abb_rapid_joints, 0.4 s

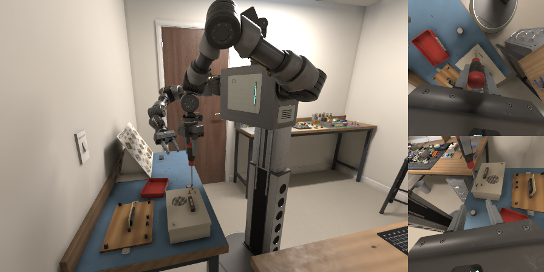R joints 76 60 -104 113 -26 23 -130, 425 -181 202, -6 84 -54, 100 7 -1, 44. L joints 119 -8 -126 111 -43 15 -138, 414 -5 247, -1 0 -100, -29 96 0, 29. Torso joints 887. Base. Camera 762 638 518, -52 -81 -27, -84 54 0
T_ROB_R: MoveAbsJ [76.2,59.6,-104.4,113.2,-25.9,23.4,-129.7], vmax, fine, tool0;
T_ROB_R: g_MoveTo 44.3;
T_ROB_L: MoveAbsJ [119.2,-8.3,-125.7,110.5,-43.2,15.4,-137.7], vmax, fine, tool0;
T_ROB_L: g_MoveTo 28.7;
Set_torso [886.6];
Set_base [0.0,0.0,0.0];

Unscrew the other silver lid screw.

T_ROB_L: MoveAbsJ [118.5,-8.5,-126.3,110.9,-42.9,14.3,-139.0], vmax, fine, tool0;
T_ROB_L: g_MoveTo 0.0;
